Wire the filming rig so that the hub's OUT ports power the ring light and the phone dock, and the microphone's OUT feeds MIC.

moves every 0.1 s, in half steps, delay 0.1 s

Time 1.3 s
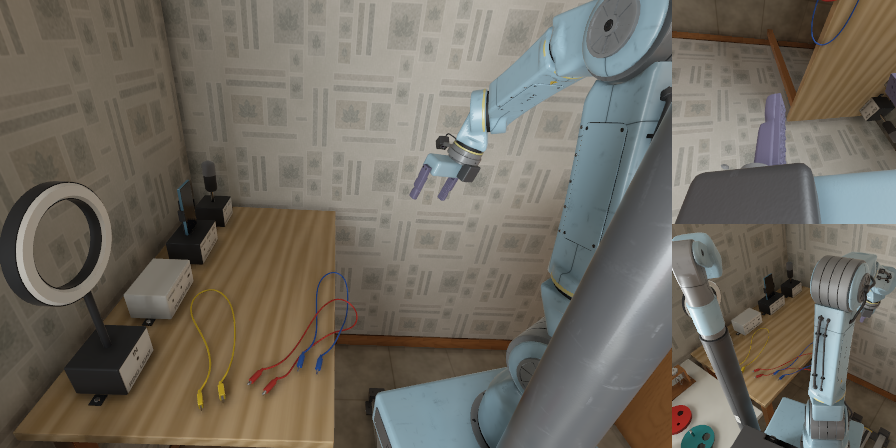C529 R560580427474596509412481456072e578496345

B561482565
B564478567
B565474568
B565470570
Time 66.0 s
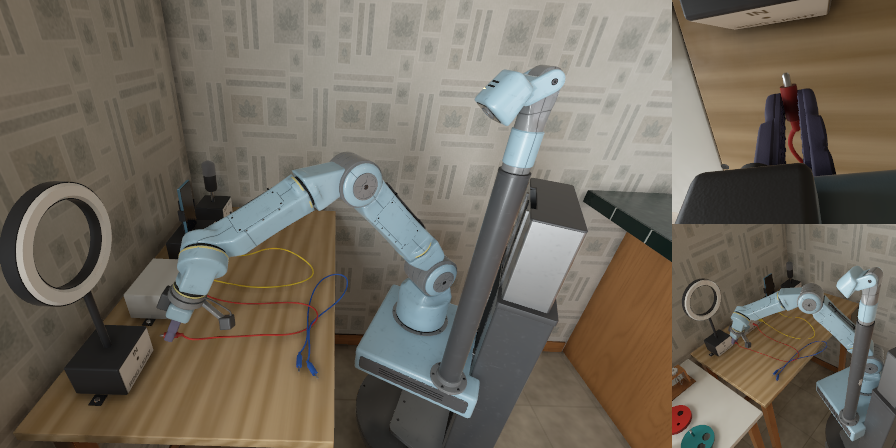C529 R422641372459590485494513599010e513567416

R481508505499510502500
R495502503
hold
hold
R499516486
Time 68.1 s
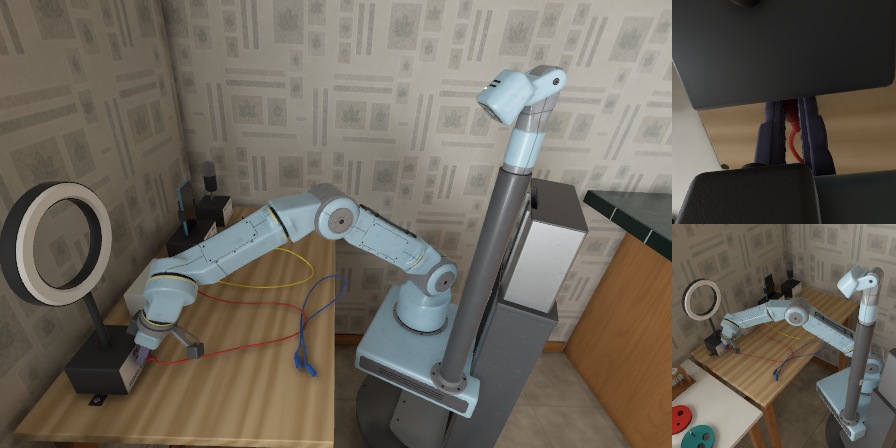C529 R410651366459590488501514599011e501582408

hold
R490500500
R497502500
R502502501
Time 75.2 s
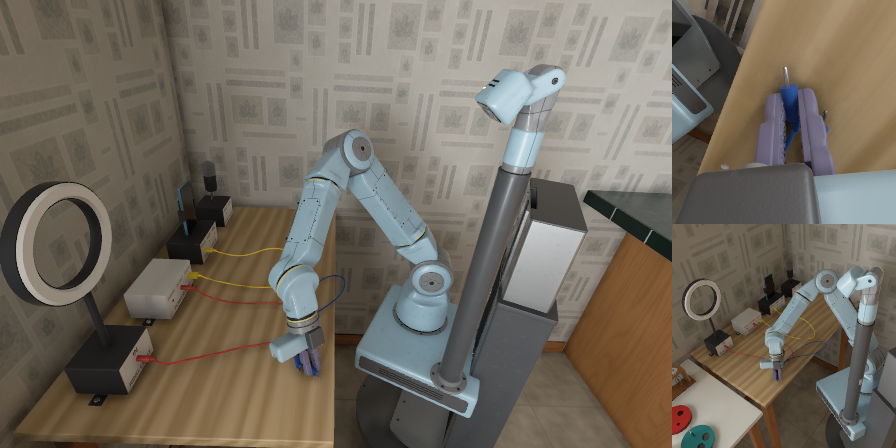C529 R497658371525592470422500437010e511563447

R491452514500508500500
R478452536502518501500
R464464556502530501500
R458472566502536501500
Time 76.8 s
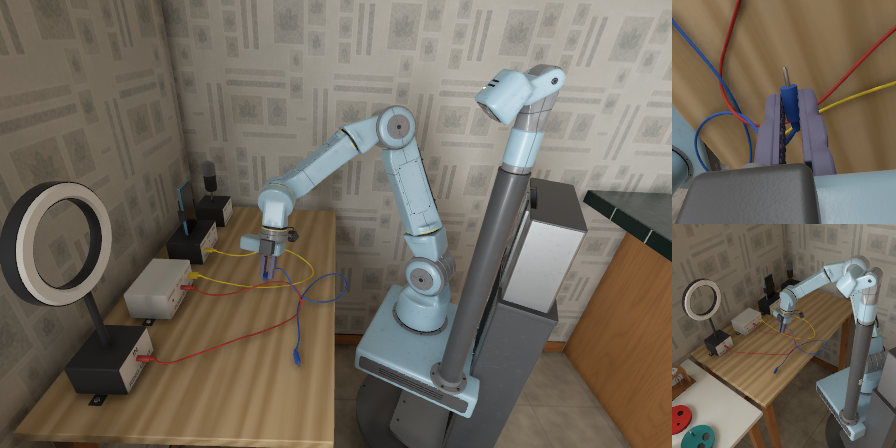C529 R464637422489594468404499528011e537550462

R456492572502538501500
R455494569502538501500
R454494571502538501500
R456496572502538501500
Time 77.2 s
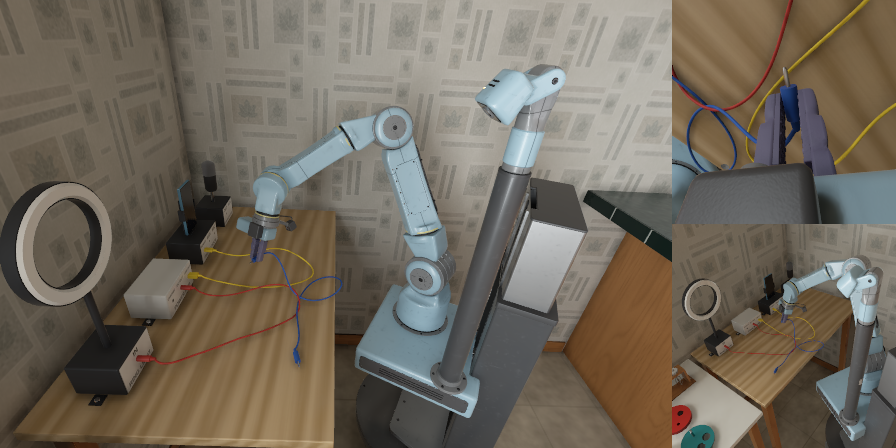C529 R454636438480594473417498555011e537551464

R456498572500538503500
R456500572500538503500
R456502572500536503500
R456502572500536503500
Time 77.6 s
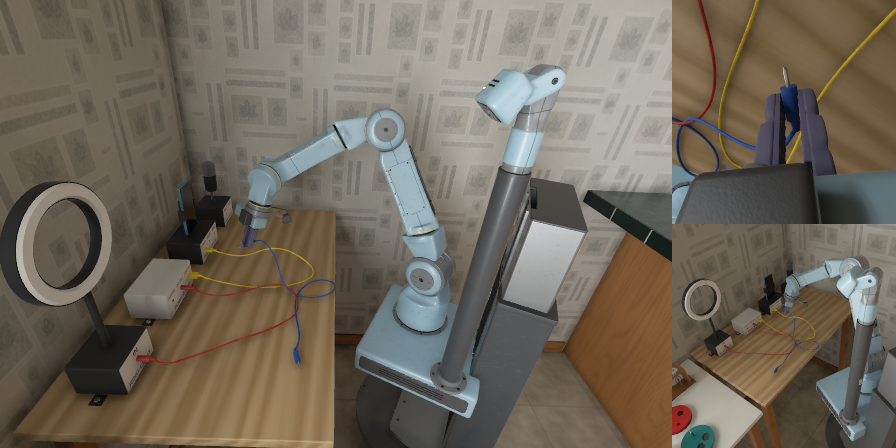C529 R444635454472594481436497577011e533553467

R456504572500538503500
R456506572500538503500
R456506572502538504500
R456508572502538504500
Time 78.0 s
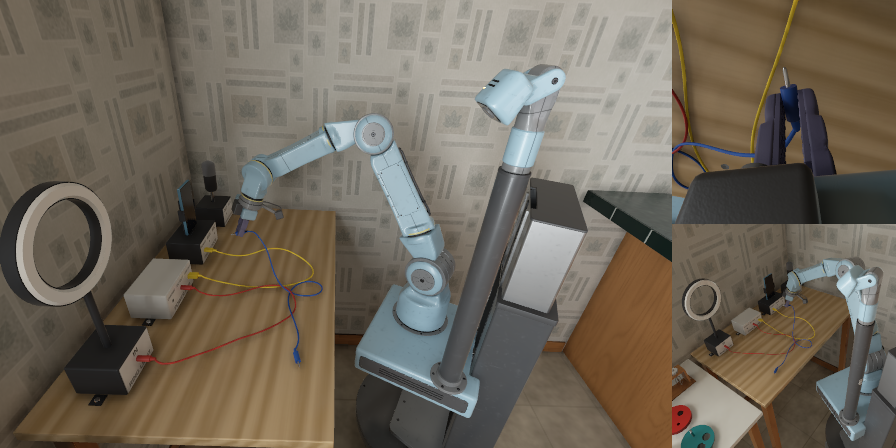C529 R434637470466594490460496592011e528556469

R456510572501538506500
R457512574501538506500
R461512569502534504500
R467510556502528504500
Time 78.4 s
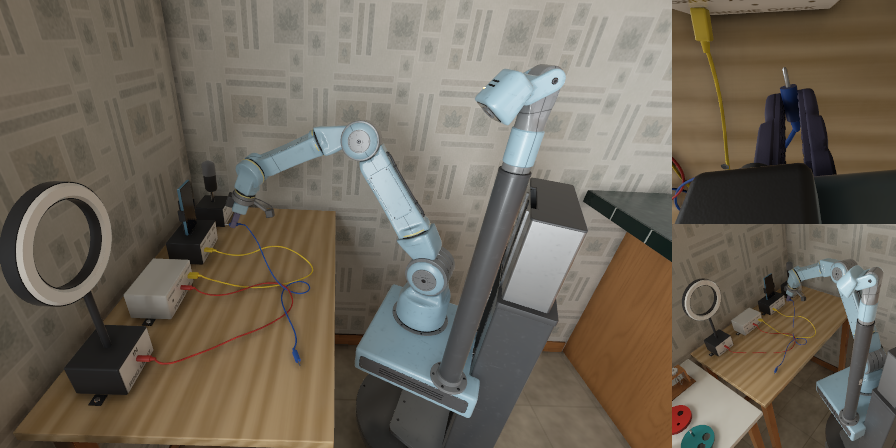C529 R425639486462592501488494599011e520561471

R475508542502522504500
R486504523
R495500506500504500500
hold
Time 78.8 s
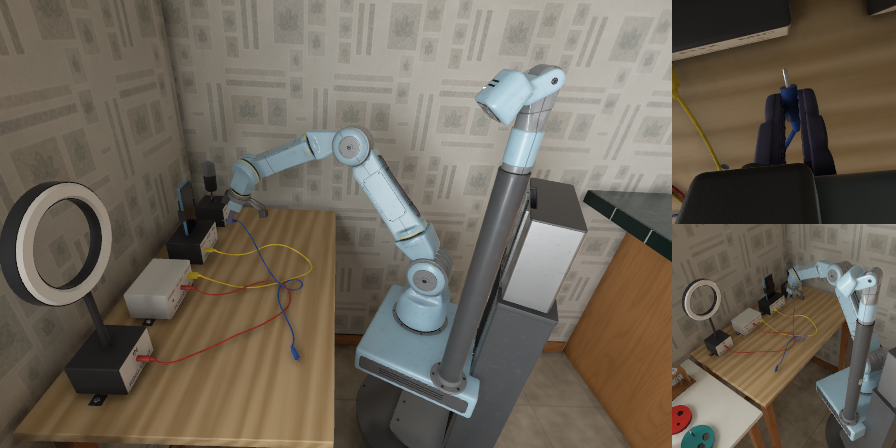C529 R420641493461592507501493600011e515565472

R501500498
R500504497
R498522490
R493542484500498500500
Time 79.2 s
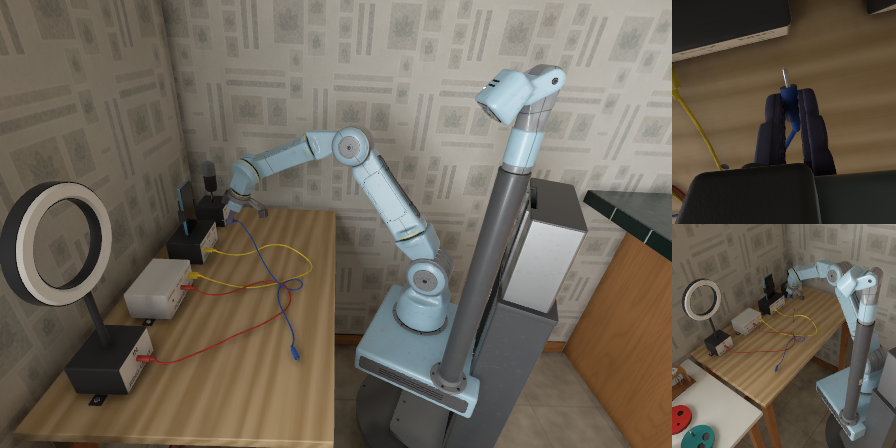C529 R420641493461592507501493600011e515565472

R490546481
R489538485
R486524491
R483512496
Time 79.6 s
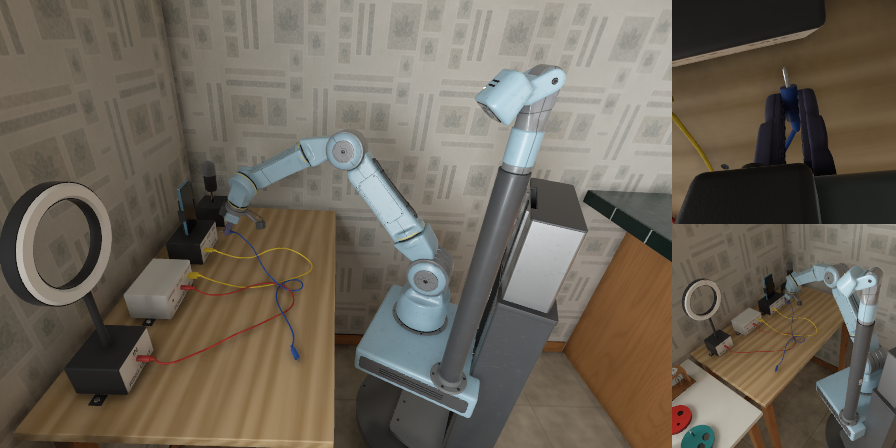C529 R418650489461592506500493600011e511568471

R483502499
R482498500
R482500500
R482500500
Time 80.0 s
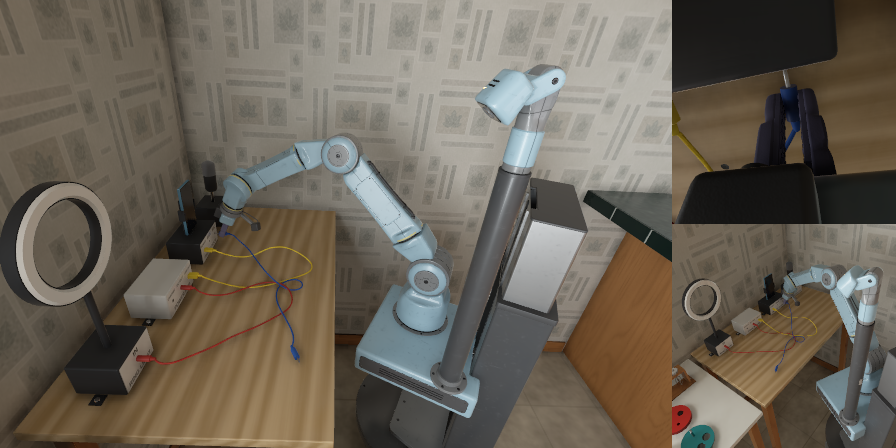C529 R414651489461592506500493600011e508570471

R482500500
R479500501
R476500501
R473500501
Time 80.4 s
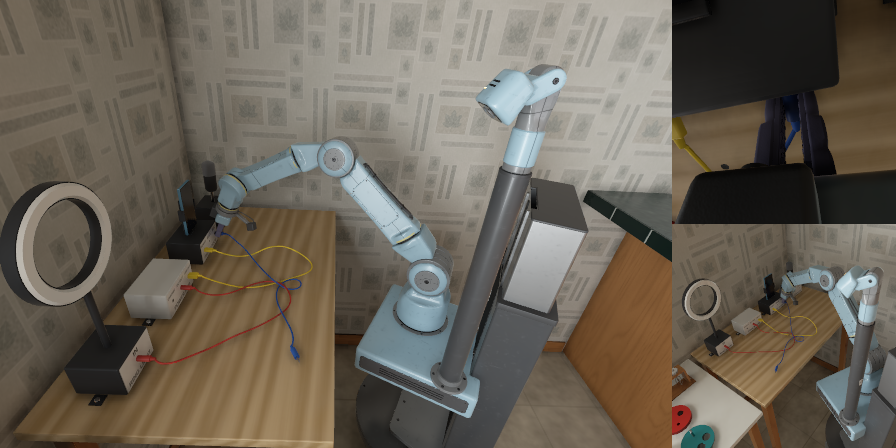C529 R411651489462592506501493600011e506573471

hold
R477500502
hold
hold
R486500501
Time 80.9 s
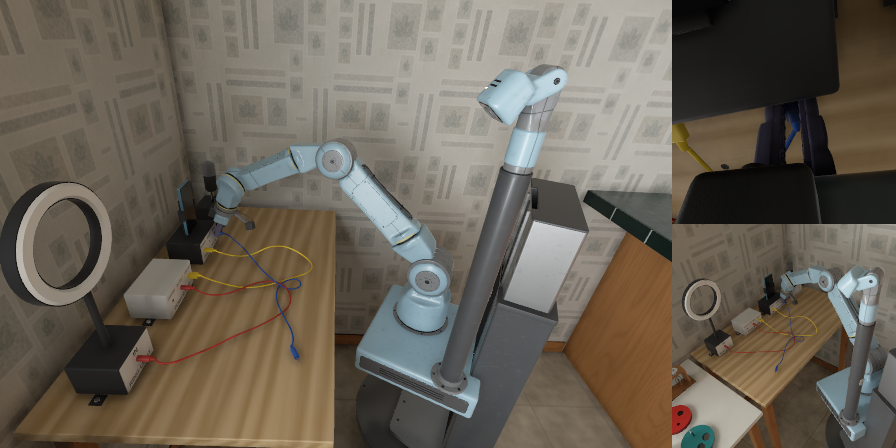C529 R411651489463593506501494600011e504574471

R494500501
R500500500
R503500500
hold
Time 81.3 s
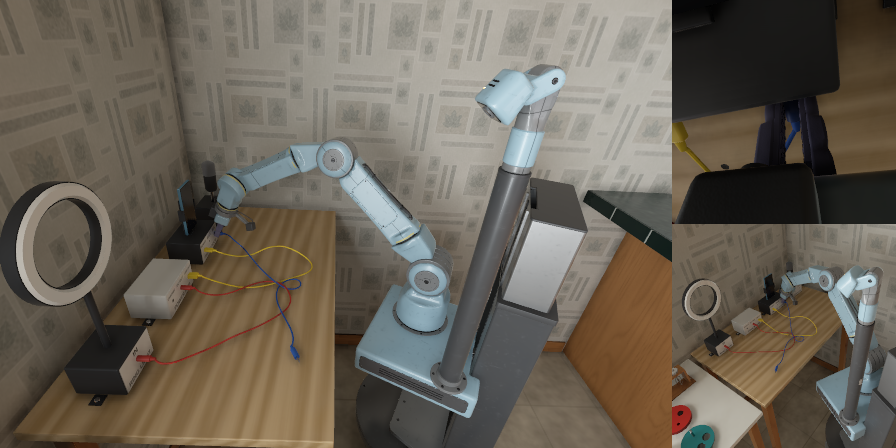C529 R411651489461592507500493600011e505573471

hold
R500498500
R497500500500500500510
hold
hold
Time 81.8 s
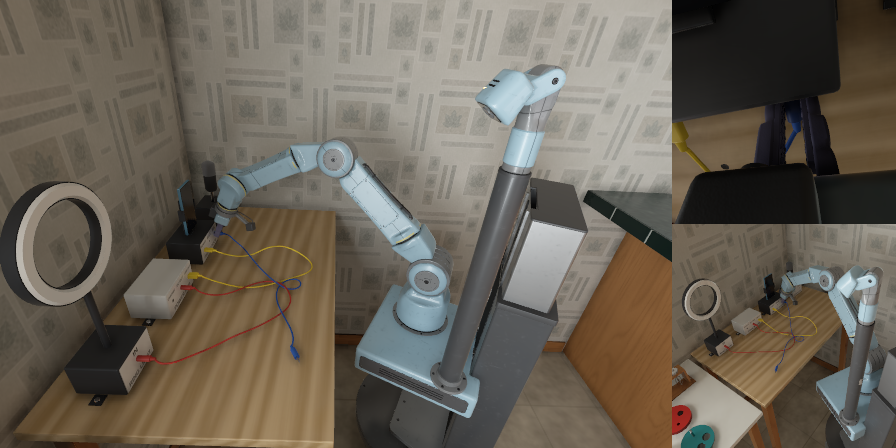C529 R410651489461592506500493600016e505573471

hold
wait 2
R507484498
R516470490500498500503
R529460475500490500500
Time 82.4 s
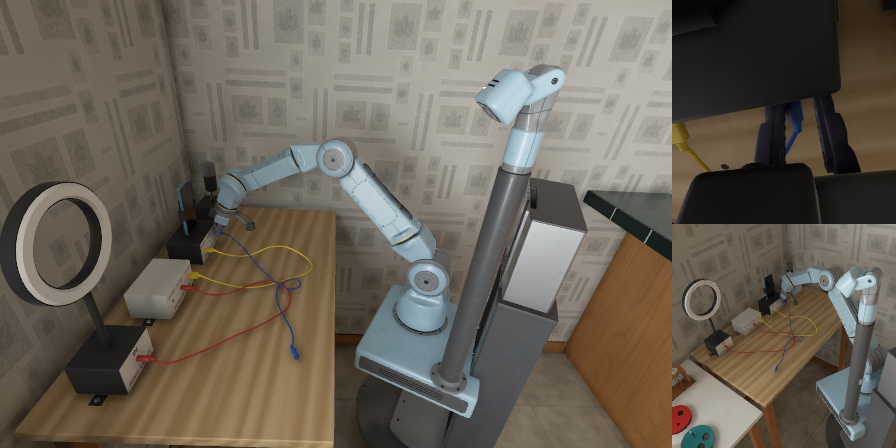C529 R411650489461592507500493600021e506572471

R537462458500480497500
R542470444498470496500
R542480436498464496500
R544484435498462496500
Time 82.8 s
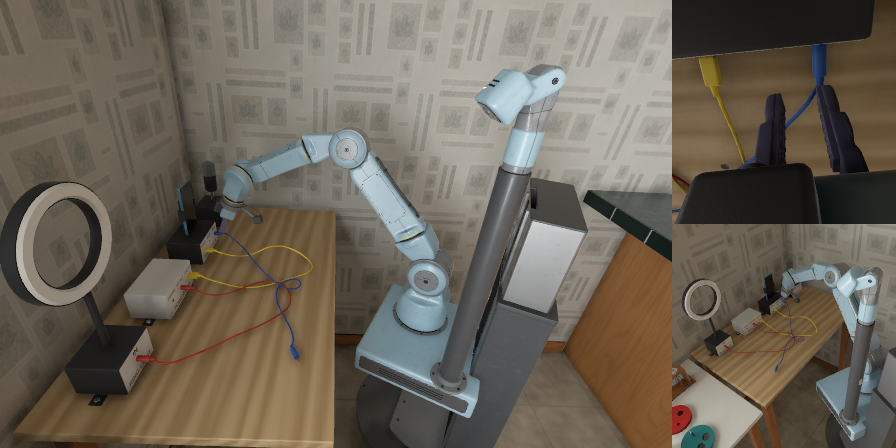C529 R418642480461592501486494599024e514565469

R545484436498462496500
R545488436498462496500
R544490435500462497500
R545490433500462497500
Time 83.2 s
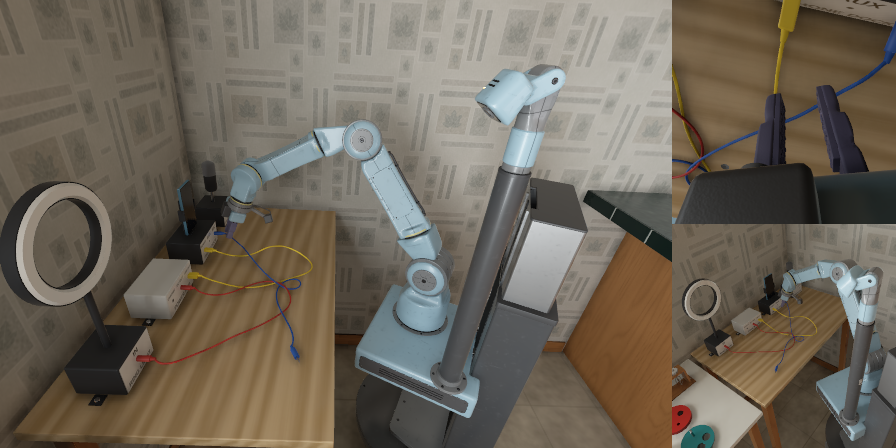C529 R428639466465593489459496591024e522559469

R545492433500462497500
R545494436500462497500
R545496436500462497500
R544498438500462497500
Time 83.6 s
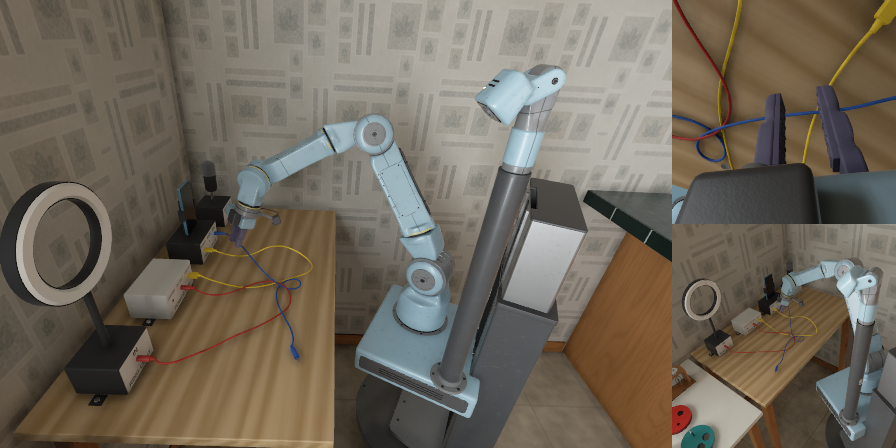C529 R438637452472594480434496575024e528556468

R544500438500462497500
R545500436500462497500
R545500436500462497500
R544504438500462497500
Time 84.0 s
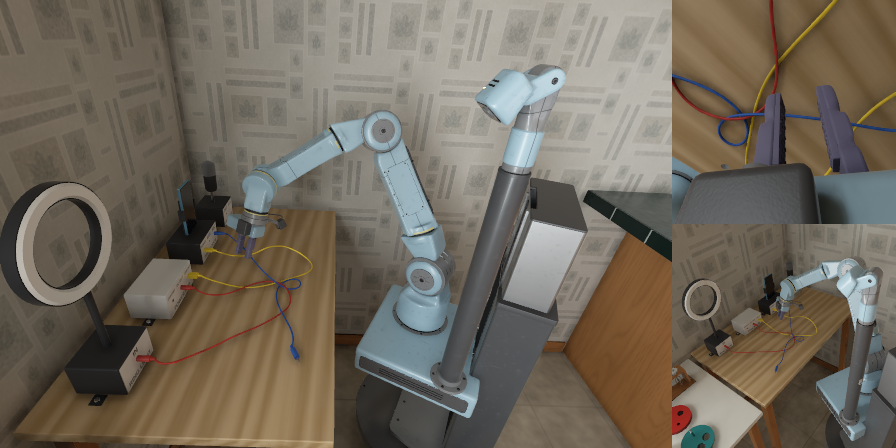C529 R448636438480594472415498553024e531553466

R544506438498462499500
R544506438498462499500
R547508437498462499500
R547510437498462499500
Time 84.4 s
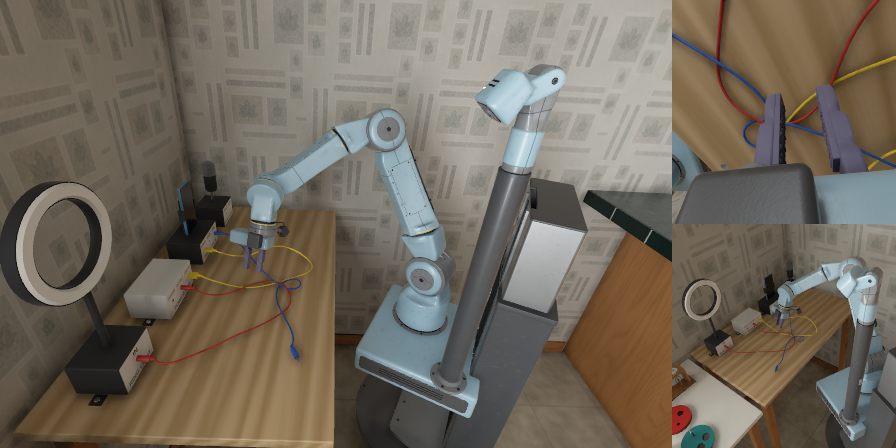C529 R458637424490594467403499526024e532553465

R545510439498462499500
R544512438498462499500
R545514436496462499500
R545516436496462499500
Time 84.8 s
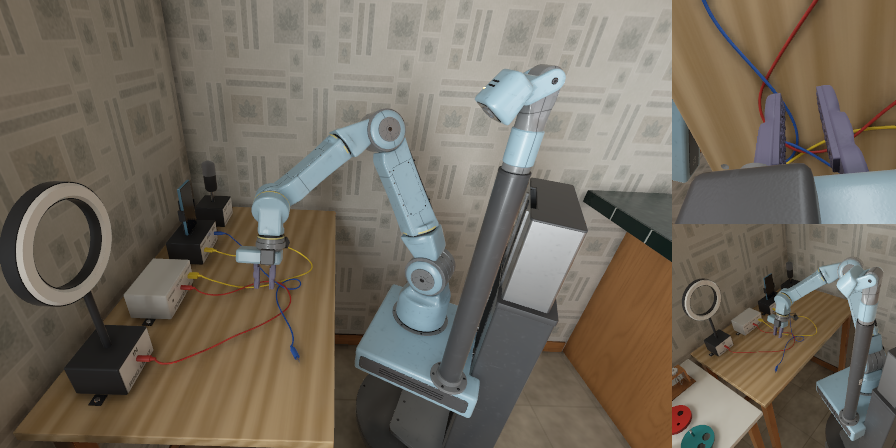C529 R468639410501594465400500497024e531553463

R544516441496464499500
R544516441496464499500
R543518442497464497500
R535516451497472497500
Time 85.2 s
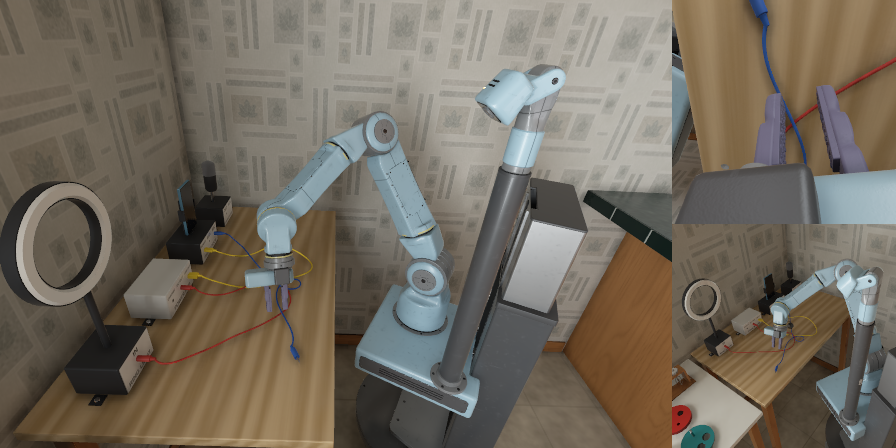C529 R478643397511592464405500469024e526555462

R525512466497480497500
R514506483498488499500
hold
hold
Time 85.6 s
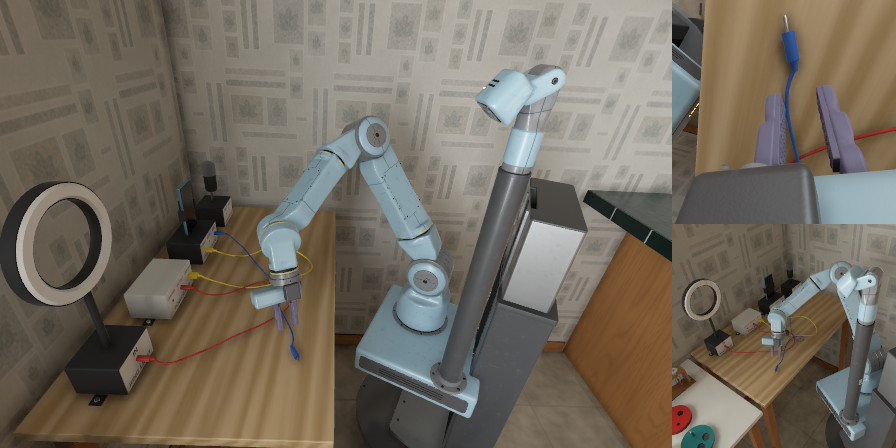C529 R484646389519592465411500454024e521558460

hold
hold
R507516482
R515534466
R517542464
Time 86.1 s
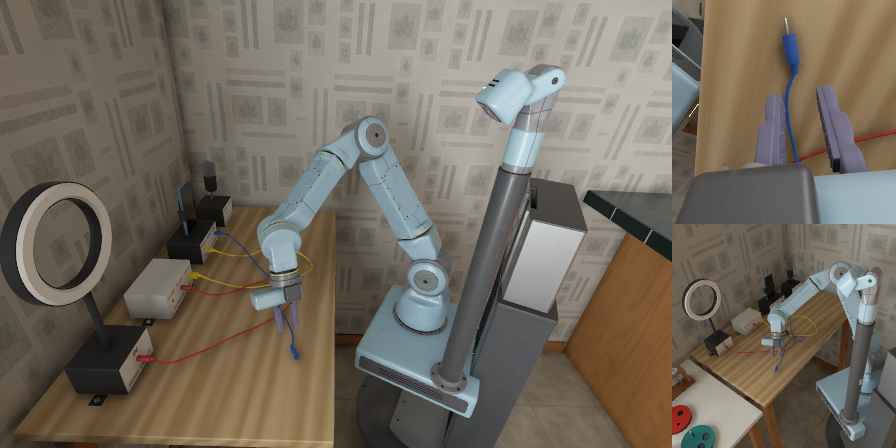C529 R484647388519592465411500454024e520558459

R513540475499500502500
R508538484
R505534491
R501520496
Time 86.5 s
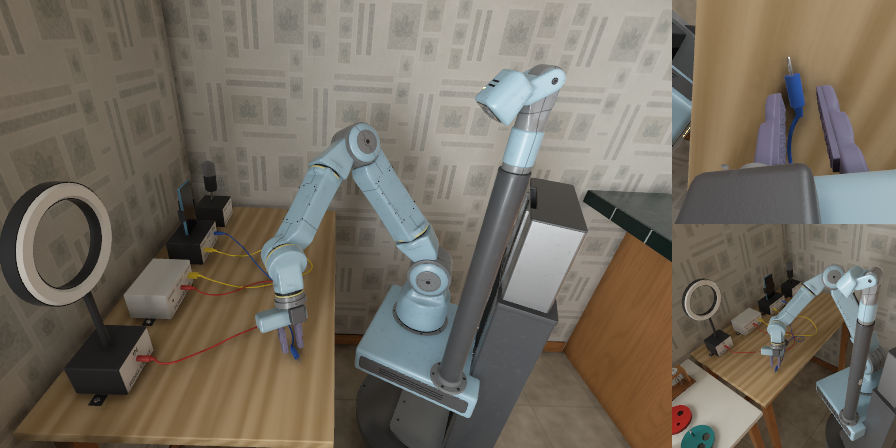C529 R487656381519592464411500454024e515561455

R500506500
hold
R500500500500500500476
R500500500
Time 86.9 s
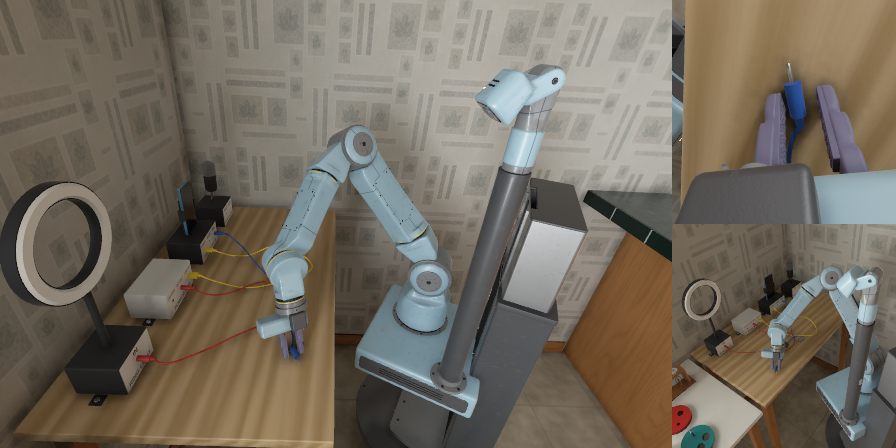C529 R487658381518592464411500454024e513562455

hold
hold
hold
hold
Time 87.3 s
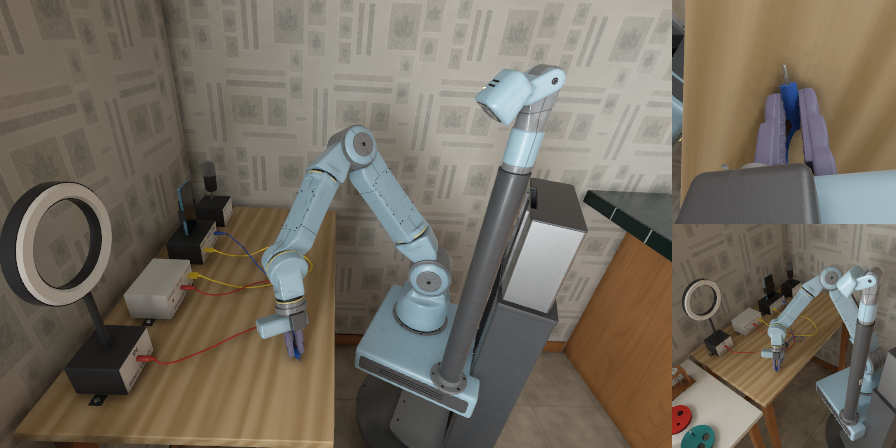C529 R487658381519592464411500454011e513562455

hold
hold
R498476506500502500500
R493452515500506500500
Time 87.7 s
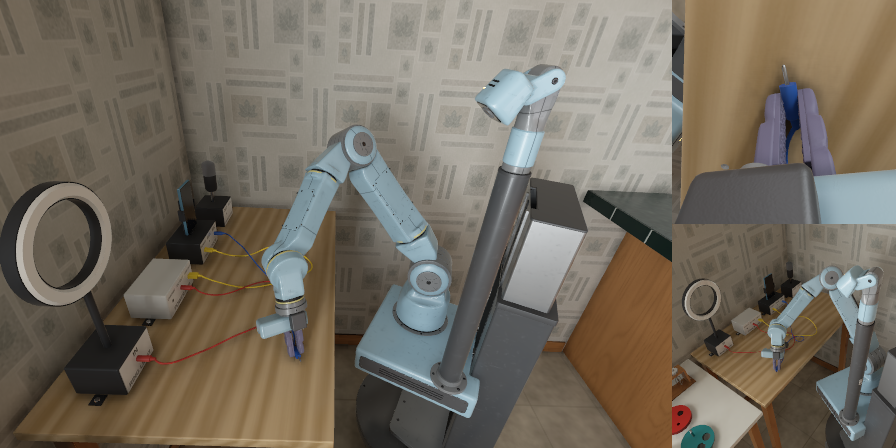C529 R487658381519592464411500454010e513562455

R480450543502518501500
R464464572502530501500
R460470586502536501500
R458474588503538503500
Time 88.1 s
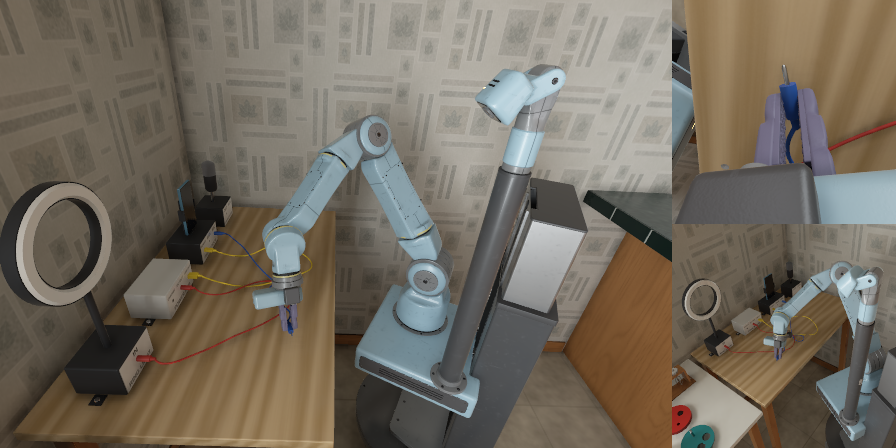C529 R482648393511592462405499469010e522557460

R458476588503536503500
R457476589502536501500
R457478589502536501500
R458480588503536503500
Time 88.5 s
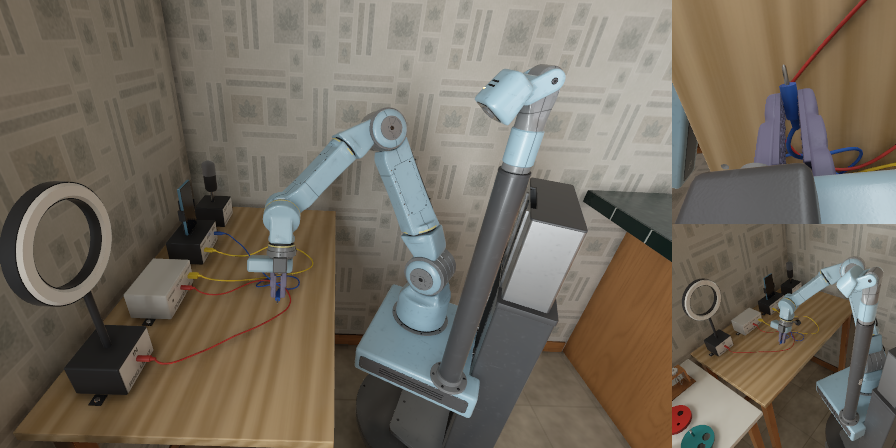C529 R472643412499593462400498497010e533553465

R458482588503536503500
R459482590503538503500
R457486592503538500500
R457486592502538501500
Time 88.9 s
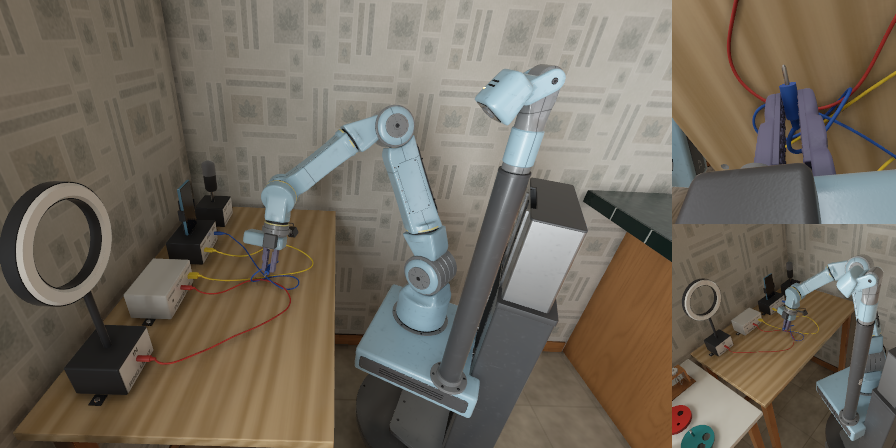C529 R463639432488593466403496525010e538551468

R457488589503536503500
R460490589503536503500
R457492592503536503500
R457492592503536503500
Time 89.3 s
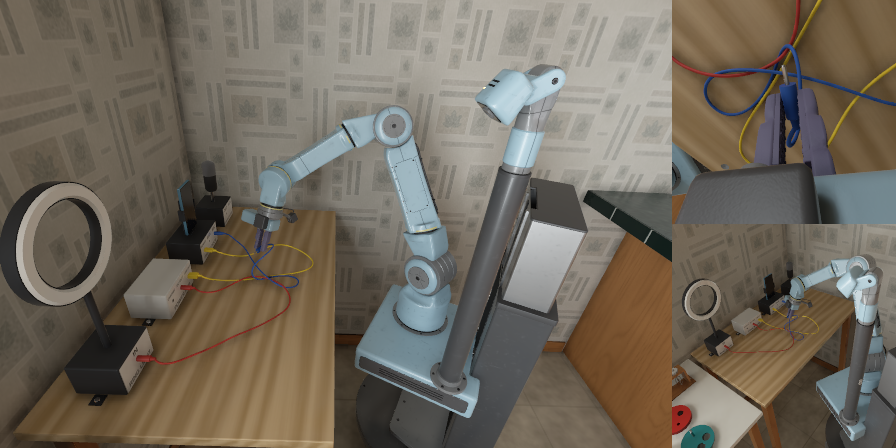C529 R454636452478594472414495551010e539552471

R457494589503536503500
R457496592500538503500
R459498593500538503500
R459500593503536503500
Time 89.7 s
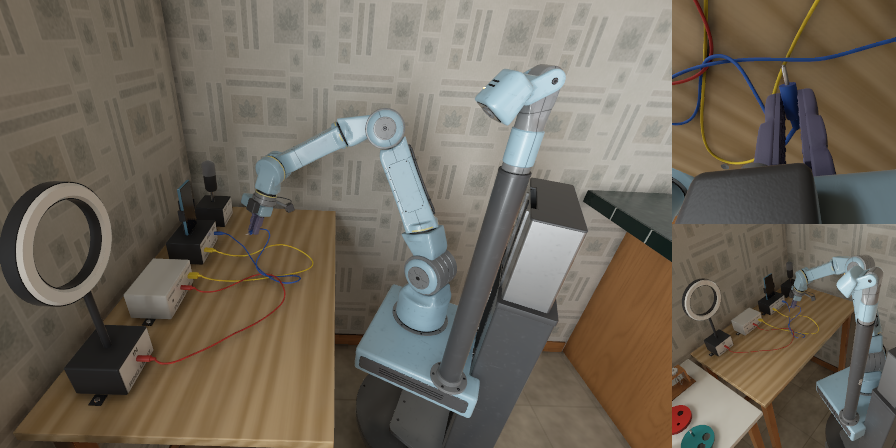C529 R445635472470593481432493573010e536554475

R459502590503536503500
R459504590502538504500
R460506592502538504500
R460506592503536505500
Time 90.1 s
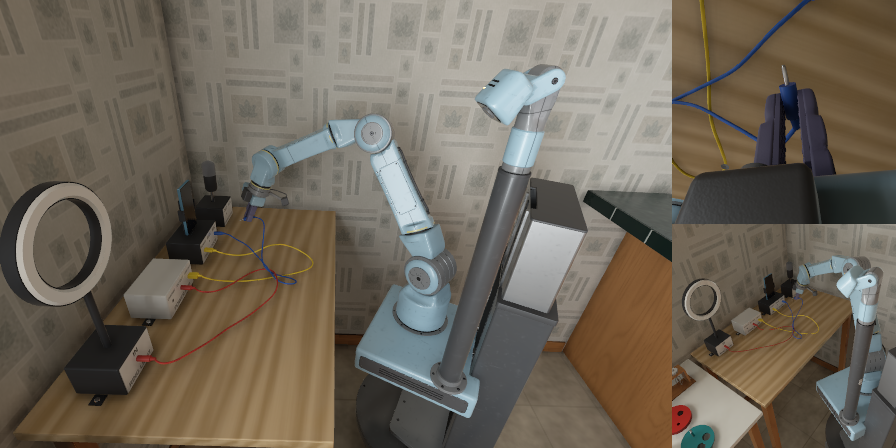C529 R436636492464593491455491589010e530559479

R460508592503536505500
R460510592503536505500
R459512590503536505500
R463512586502534507500
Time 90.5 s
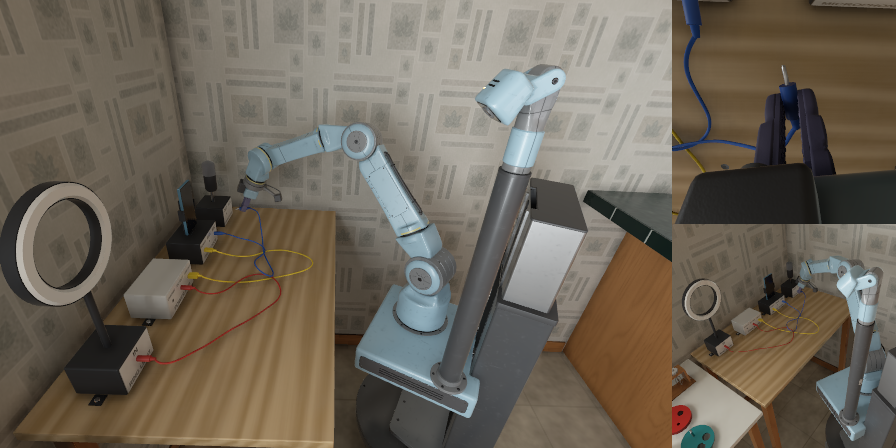C529 R427638512461592504481488597010e522565484

R469510568502528504500
R478508552502520504500
R488504527502510501500
R498502509
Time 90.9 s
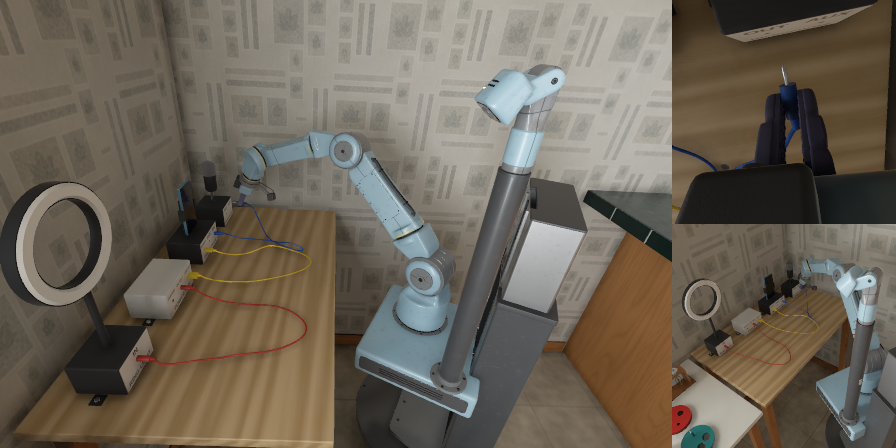C529 R421641526459591513500486599010e514573487

hold
R500500500
hold
hold
